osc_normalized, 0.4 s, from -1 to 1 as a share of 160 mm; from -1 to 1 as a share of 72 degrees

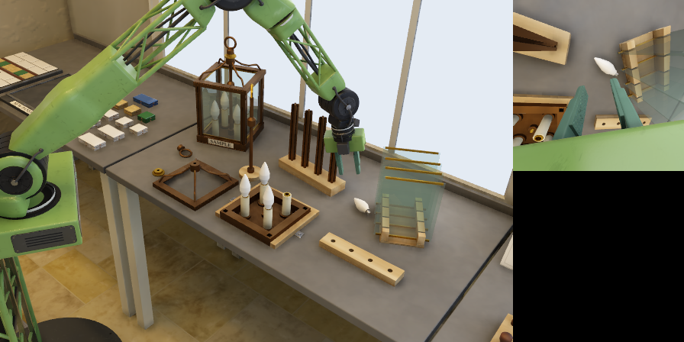R 964 -63 129, 23 -8 -97, 81 -54 23, 39. Base. Camera 258 -1290 1029, 27 80 -54, 95 -31 2

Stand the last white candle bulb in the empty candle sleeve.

[0.144, -0.149, -0.273, -0.106, 0.016, 0.396, 0.25, 0.000, 0.000, 0.000]
